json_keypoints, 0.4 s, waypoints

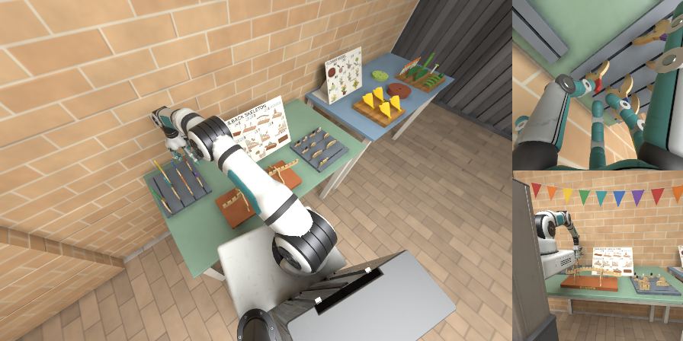R 737 254 143, 0 0 -100, -20 98 0, 23, tips 0 -19 147, 113 -36 129, 12 16 147, -12 16 147, -112 -36 130. Base. Camera 10 160 913, 51 -23 -83, -41 -91 0
{"arm": {"points": [737.6, 254.3, 262.6, 741.4, 232.9, 142.7, 732.7, 275.4, 142.6], "thumb": [0.0, -19.3, 146.8], "index": [112.7, -36.3, 129.4], "middle": [11.6, 16.2, 146.5], "ring": [-11.7, 16.0, 147.1], "little": [-111.8, -36.5, 130.2]}, "base": [0.0, 0.0, 0.000]}

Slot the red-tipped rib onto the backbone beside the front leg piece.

{"arm": {"points": [738.6, 254.2, 258.8, 743.3, 233.4, 138.7, 733.7, 276.0, 138.9], "index": [112.2, -36.4, 129.6], "middle": [11.5, 15.9, 146.4], "ring": [-11.7, 16.0, 146.9], "little": [-113.7, -37.1, 128.1]}, "base": [0.1, -0.1, 0.000]}
